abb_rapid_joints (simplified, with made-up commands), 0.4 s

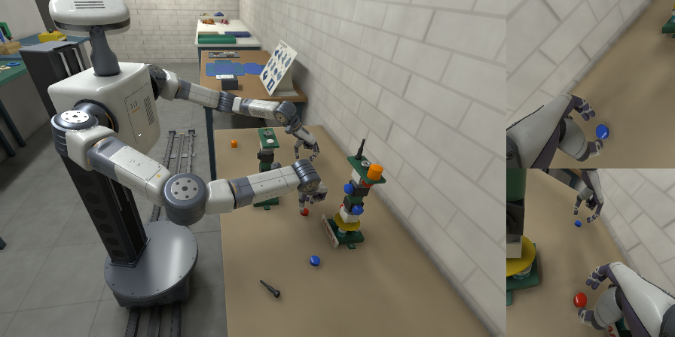R joints 74 22 -75 56 93 -57 -35, 701 -87 44, 0 0 -100, 50 87 0, 44, tips 15 17 124, 24 76 125, 6 76 126, -10 40 66, -22 39 60. L joints 60 31 -55 76 39 -70 36, 710 206 50, 0 0 -100, -100 0 0, 44, tips 15 -17 124, 24 -76 125, 6 -77 125, -10 -40 66, -22 -39 60. Torso joints 578. Base. Camera 576 -763 669, -8 81 -59, 99 11 3
T_ROB_R: MoveAbsJ [73.6,22.2,-74.7,55.5,92.7,-57.0,-35.0], v10, fine, tool0;
T_ROB_R: g_MoveTo 43.9;
T_ROB_R: Set_thumb [15.0,17.3,124.0];
T_ROB_R: Set_index [23.6,76.3,125.1];
T_ROB_R: Set_middle [6.2,76.3,125.6];
T_ROB_R: Set_ring [-10.1,40.4,66.2];
T_ROB_R: Set_little [-21.7,38.9,59.8];
T_ROB_L: MoveAbsJ [59.8,31.1,-54.7,76.4,39.2,-69.6,36.3], v10, fine, tool0;
T_ROB_L: g_MoveTo 44.4;
T_ROB_L: Set_thumb [14.8,-17.2,124.2];
T_ROB_L: Set_index [23.6,-76.4,125.2];
T_ROB_L: Set_middle [6.3,-76.7,125.4];
T_ROB_L: Set_ring [-9.7,-39.8,65.8];
T_ROB_L: Set_little [-21.6,-38.8,59.6];
Set_torso [577.9];
Set_base [0.0,0.0,0.0];

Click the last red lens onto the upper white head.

T_ROB_R: MoveAbsJ [71.1,21.1,-74.2,53.0,92.3,-55.2,-37.5], v80, fine, tool0;
T_ROB_R: g_MoveTo 33.9;
T_ROB_R: Set_thumb [15.0,22.4,124.0];
T_ROB_R: Set_index [23.6,72.3,125.1];
T_ROB_R: Set_middle [6.3,70.2,124.6];
T_ROB_R: Set_ring [-10.1,40.4,66.3];
T_ROB_R: Set_little [-21.5,38.9,59.9];
T_ROB_L: g_MoveTo 44.6;
T_ROB_L: Set_thumb [14.8,-17.0,124.3];
T_ROB_L: Set_middle [6.5,-76.8,125.3];
T_ROB_L: Set_ring [-9.7,-39.8,65.9];
T_ROB_L: Set_little [-20.9,-38.9,58.9];
